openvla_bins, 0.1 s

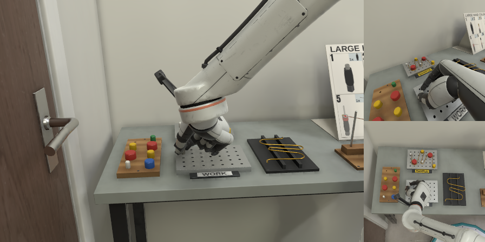R 8 69 823, -42 61 67, 69 -26 67, 1, tips 22 50 177, 23 81 179, 9 64 89, -14 61 80, -31 60 72. Camera 1196, -3 -94 -33

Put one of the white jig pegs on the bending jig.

128 126 128 128 128 128 5 128 126 128 128 128 128 128 128 128 128 128 128 128 128 128
